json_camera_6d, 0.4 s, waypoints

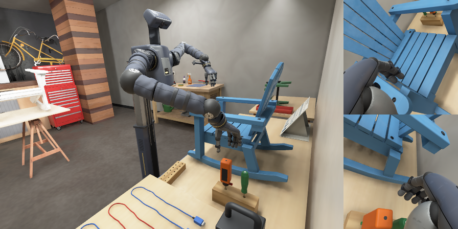R 232 139 734, 7 95 29, 83 -22 51, 64, tips 15 7 125, 21 86 126, 4 86 125, -13 86 122, -28 88 109. L 296 -238 1317, 8 95 30, -34 -26 91, 73, tips 15 -3 125, 23 -90 126, 6 -91 125, -10 -40 66, -22 -40 59. Base. Camera 664, -7 -95 -30
{"right": {"position": [0.232, 0.139, 0.734], "rotation": [-0.554, -0.208, 0.806, 0.829, -0.217, 0.515], "gripper": 0.064, "thumb": [0.015, 0.007, 0.125], "index": [0.021, 0.086, 0.126], "middle": [0.004, 0.086, 0.125], "ring": [-0.013, 0.086, 0.122], "little": [-0.028, 0.088, 0.109]}, "left": {"position": [0.296, -0.238, 1.317], "rotation": [-0.939, 0.169, -0.299, -0.335, -0.259, 0.906], "gripper": 0.073, "thumb": [0.015, -0.003, 0.125], "index": [0.023, -0.090, 0.126], "middle": [0.006, -0.091, 0.125], "ring": [-0.010, -0.040, 0.066], "little": [-0.022, -0.040, 0.059]}, "base": [0.000, 0.000, 0.000]}

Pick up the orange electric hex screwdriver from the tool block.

{"right": {"position": [0.232, 0.145, 0.737], "rotation": [-0.782, -0.129, 0.610, 0.619, -0.277, 0.735], "gripper": 0.064, "thumb": [0.015, 0.007, 0.125], "index": [0.020, 0.086, 0.126], "middle": [0.004, 0.086, 0.125], "ring": [-0.013, 0.086, 0.122], "little": [-0.028, 0.088, 0.109]}, "left": {"position": [0.296, -0.238, 1.318], "rotation": [-0.939, 0.168, -0.299, -0.335, -0.259, 0.906], "gripper": 0.073, "thumb": [0.015, -0.002, 0.125], "index": [0.023, -0.090, 0.126], "middle": [0.006, -0.091, 0.125], "ring": [-0.010, -0.041, 0.066], "little": [-0.021, -0.039, 0.059]}, "base": [0.000, 0.000, 0.000]}
